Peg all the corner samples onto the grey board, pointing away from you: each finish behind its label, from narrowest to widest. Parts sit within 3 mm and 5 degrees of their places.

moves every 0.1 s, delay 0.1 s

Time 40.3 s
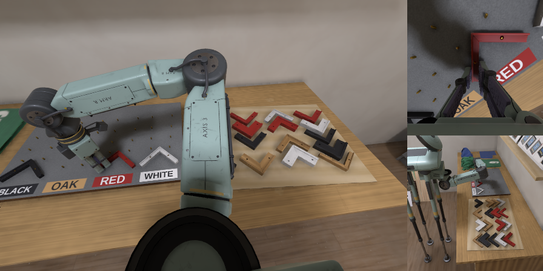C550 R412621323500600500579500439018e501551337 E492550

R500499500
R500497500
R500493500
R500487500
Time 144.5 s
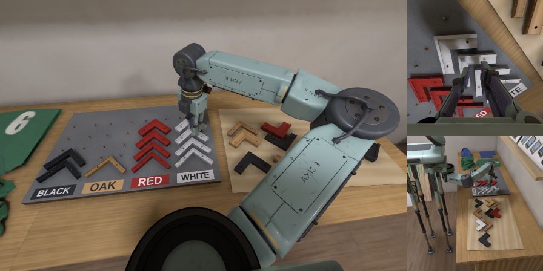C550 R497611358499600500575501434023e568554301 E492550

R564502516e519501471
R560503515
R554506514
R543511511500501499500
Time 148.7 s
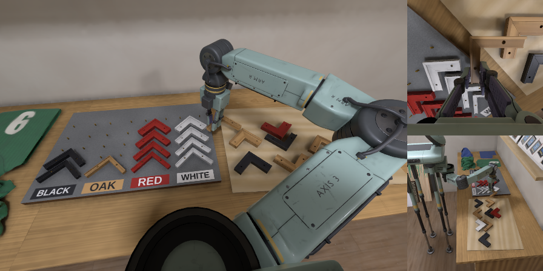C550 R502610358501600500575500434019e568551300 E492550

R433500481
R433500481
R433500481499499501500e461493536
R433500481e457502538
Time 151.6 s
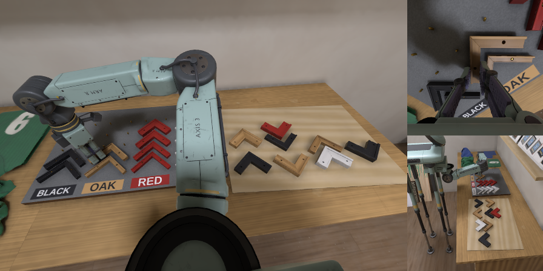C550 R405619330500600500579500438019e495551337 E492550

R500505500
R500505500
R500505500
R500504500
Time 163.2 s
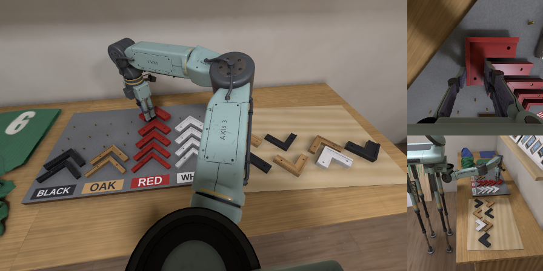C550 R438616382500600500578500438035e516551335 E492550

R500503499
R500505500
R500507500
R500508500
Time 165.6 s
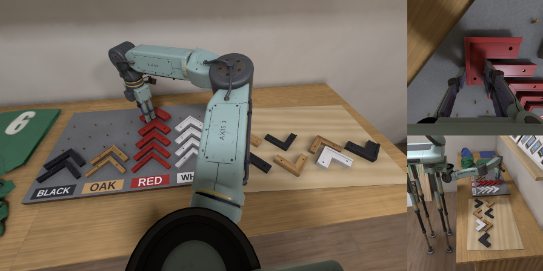C550 R438620382501600501579500438036e516553336 E492550

R500506500
R500504500
R500504500
R500504500
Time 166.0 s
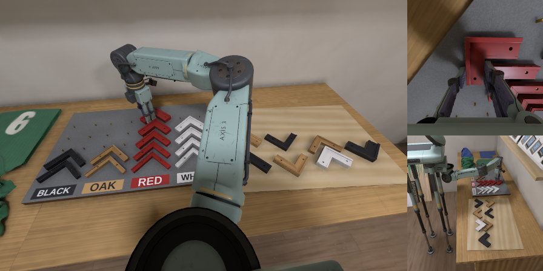C550 R438621382500600500579500439036e516554336 E492550

hold
hold
R500500500500500500500
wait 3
R500500500500500500510
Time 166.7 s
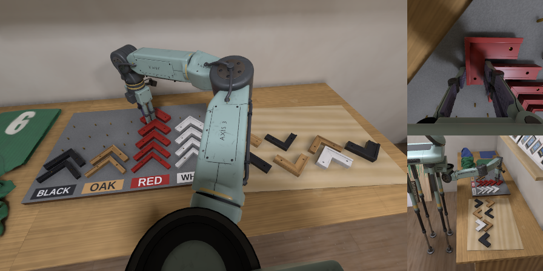C550 R438621382500600500579500439035e516554336 E492550

R500500500500500500504
hold
R500499500
R500496500
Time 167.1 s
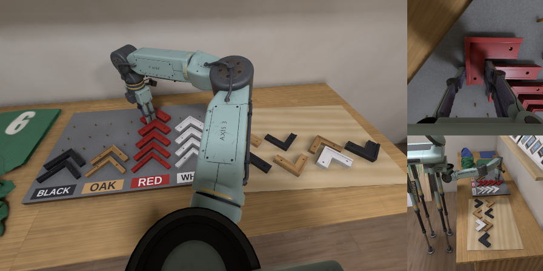C550 R438621382500600500579500439040e516554336 E492550

R500491500
R500485500500500500490
R502482500500499500500
R505481499500498500500
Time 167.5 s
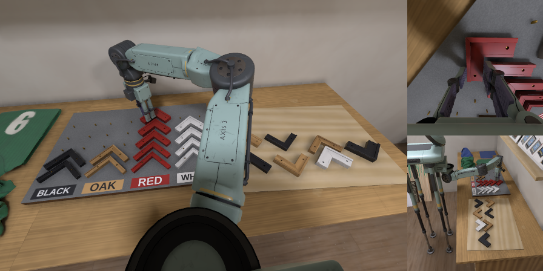C550 R438616382500600500579501439030e516551335 E492550

R515485497500492500500
R526489496500485500500
R540494494500477500500
R551498491499470500500
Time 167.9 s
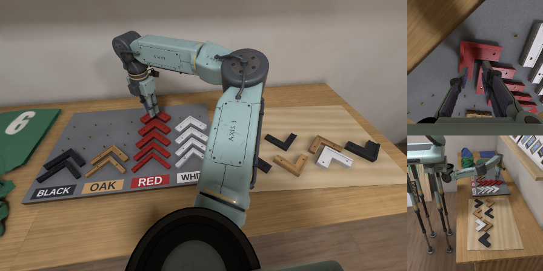C550 R449611380500600501590501456030e526549332 E492550

R559500489499465500500
R565500489500462499500
R565500489500462499500
R567500488499461500500
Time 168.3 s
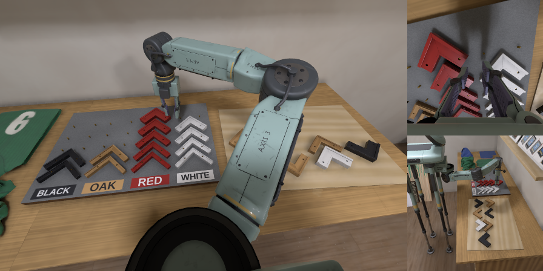C550 R475611376500600501600500507030e547551321 E492550

R565500488499461500500
R566501488499461499500
R566501489500460499500
R566500489500461499500
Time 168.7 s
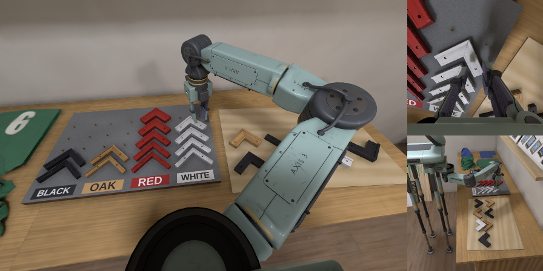C550 R502611371500600500581500559030e565556306 E492550

R565500489499461500500
R565500488499461499500
R567500489500460499500
R564500489500462499500
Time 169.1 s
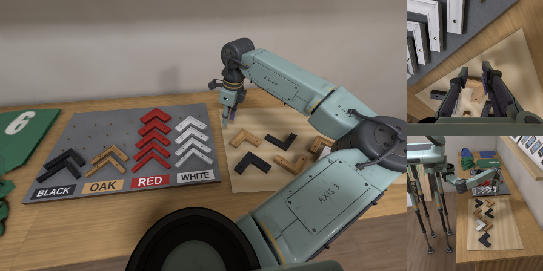C550 R529611366500600500537500593030e577561290 E492550

R566501489500461499500
R565501489500461499500
R566500489499461499500e510500469
R566500488499461499500e508495472
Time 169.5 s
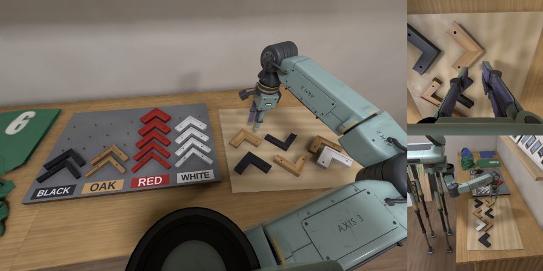C550 R557611361500600500483500598030e583564276 E492550

R562501489500462499500e506500476
R560504490500464500500e506506481
R551508492500469500500
R540511493500475499500
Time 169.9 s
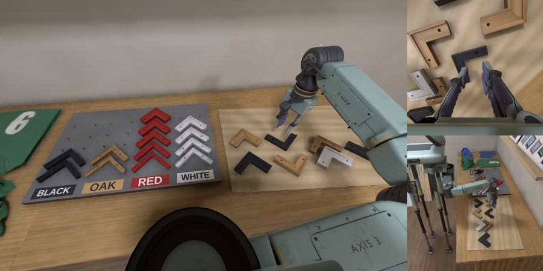C550 R582613357499600500438500578030e585566268 E492550

R525513496500484499500
R513513498500492499500
R505511500500496499500
R501508500
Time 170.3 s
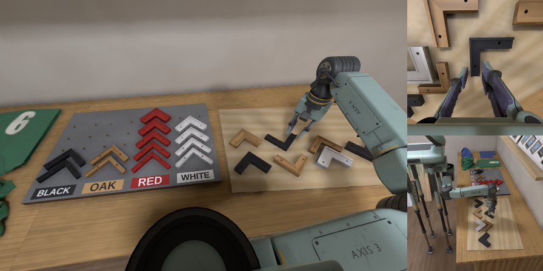C550 R589618356500600500426500567030e586569266 E492550

R500505500
R500503500
hold
hold
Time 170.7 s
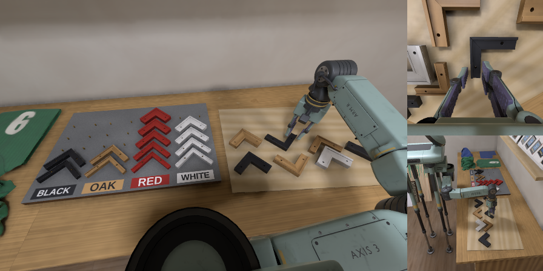C550 R589619356501600500426500567030e586570266 E492550

R499503500
R499505500
R499509500
R500511500
R500511500
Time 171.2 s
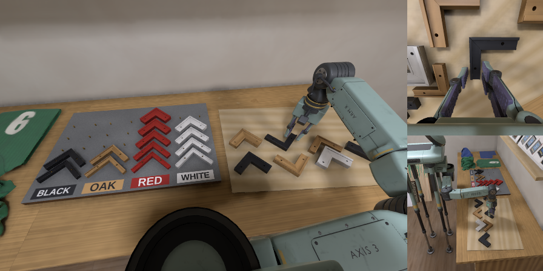C550 R588622356501600500426501567030e586571266 E492550

R500509500
R500505500
R500503500500500500486
R500501500
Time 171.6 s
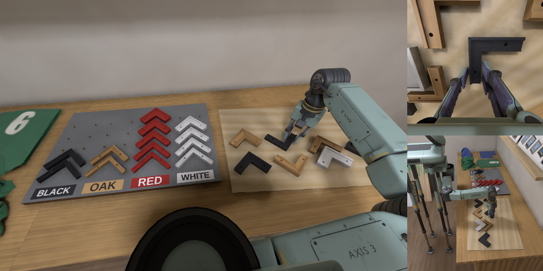C550 R589625356501600500426500567030e586572265 E492550

hold
hold
hold
hold
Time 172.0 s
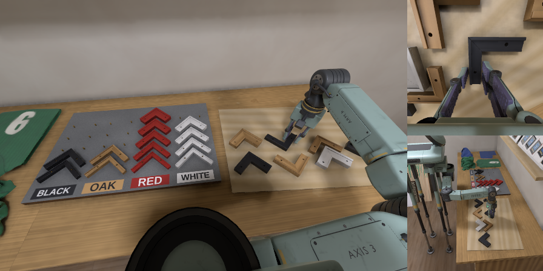C550 R589625356501600500426500567026e586573265 E492550

hold
hold
R500499500
R500495500
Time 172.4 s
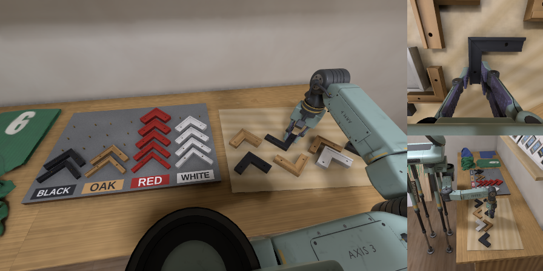C550 R589625356501600500426500567023e586572265 E492550

R500490500
R500483500
R499478500
R497474500500501501500
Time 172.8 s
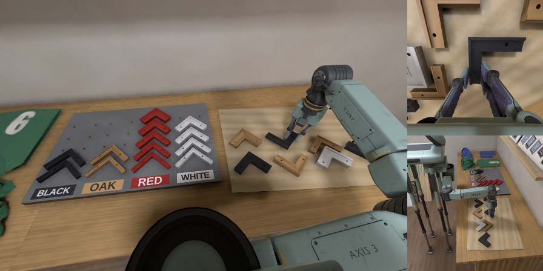C550 R589620356501600500426500567023e586569266 E492550

R493475499500503500500
R482480499500507500500
R470487498500512500500
R455493497500518500500
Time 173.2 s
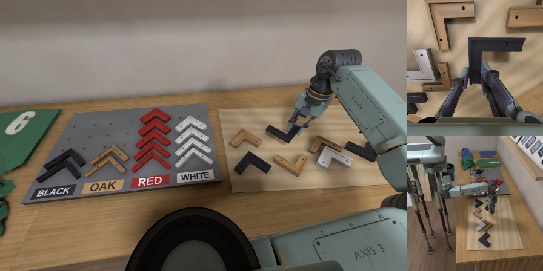C550 R583611355501600500431500572023e585565266 E492550

R444497496500522501500
R436500496500525501500
R434500496500526501500
R434500495499527501500
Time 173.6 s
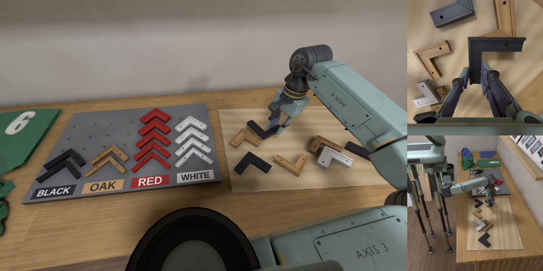C550 R560610354501600501457500590023e584561268 E492550

R433500495499527501500
R433500495500527501500
R431501496500527501500
R434500496500527501500
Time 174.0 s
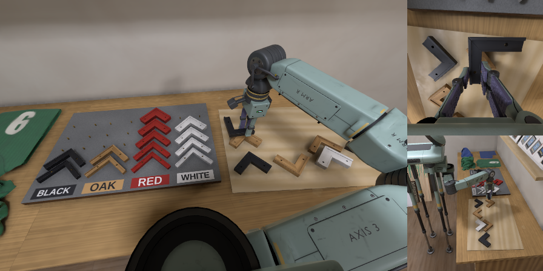C550 R532610351502600500494500600023e581556278 E492550

R433500496500527501500
R434500495500527501500
R433500495500527501500
R434499496500527501500e472496544
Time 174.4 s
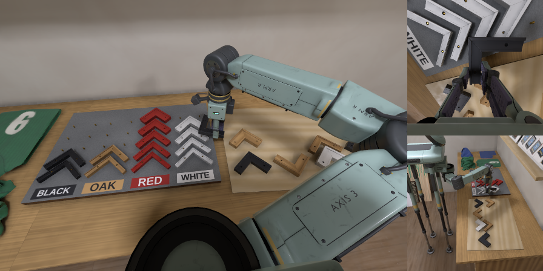C550 R505610350501600499532500595023e571548293 E492550

R433499496500527501500e469501546
R433500496500527501500e464502546
R435500496500526500500e460503545
R434500495500527500500e454499542
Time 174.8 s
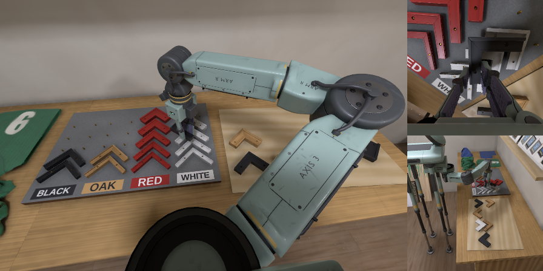C550 R477610348501600499565500576023e556548313 E492550

R434500495501527501500e451500539
R435500496501527501500e449503535
R435500496501527501500e445500530
R433500496500527501500e441500527
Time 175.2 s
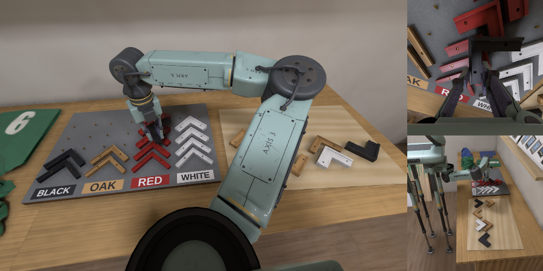C550 R449610346501600499589500545023e534548328 E492550

R434499495500526501500e440507524
R433499495500527500500e438505519
R434501496501527500500e437499512
R434500496501527501500
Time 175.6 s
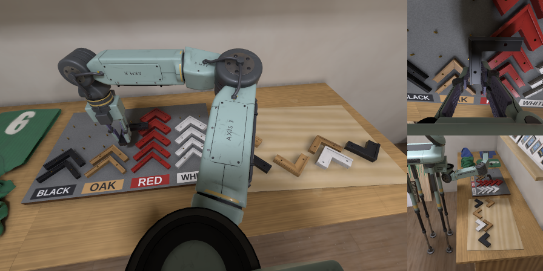C550 R421610344501600498600499509023e507549336 E492550

R434500496501527501500
R434499496501527501500
R435500496501526501500
R436502496501525501500
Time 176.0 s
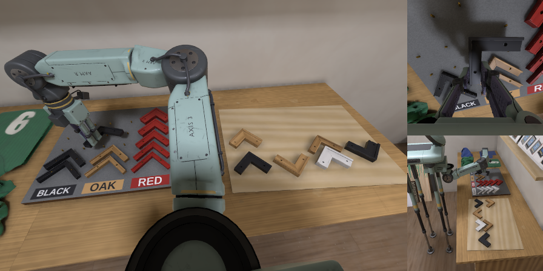C550 R394610342500600499596499471023e480548335 E492550

R441505497501524501500
R452508498501520501500
R464510499501515501500
R478511501500509501500
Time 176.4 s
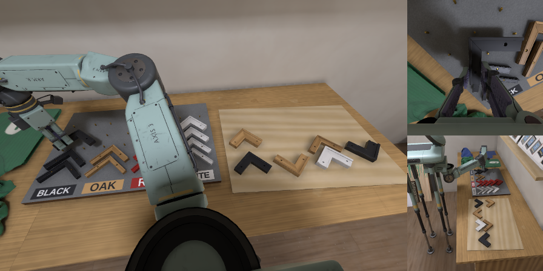C550 R371612340500600499582499443023e460552329 E492550

R489511501500505500500
R497509502
R500507501
R501504501
